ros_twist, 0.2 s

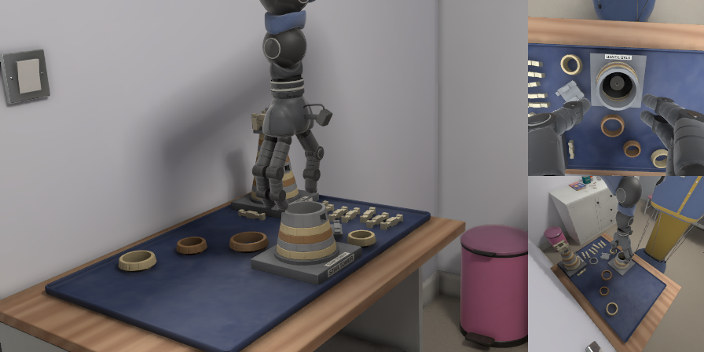R 663 -62 143, 0 0 -100, 6 100 0, 85, tips 0 -55 177, 15 53 178, -15 54 178. Base. Camera -23 945 515, 58 -77 -27, -81 -58 -7

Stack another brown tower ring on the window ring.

twist: {linear: {x: 0.157, y: -0.014, z: -0.010}, angular: {x: 0.00, y: 0.00, z: 0.00}}
gripper: {position: 0.082}
thumb: {thumb_x: 0.000, thumb_y: 0.000, thumb_z: 0.000}
index: {index_x: 0.000, index_y: 0.000, index_z: 0.000}
middle: {middle_x: 0.000, middle_y: 0.000, middle_z: 0.000}
cmd_vel: {linear: {x: 0.000, y: 0.000}, angular: {z: 0.00}}
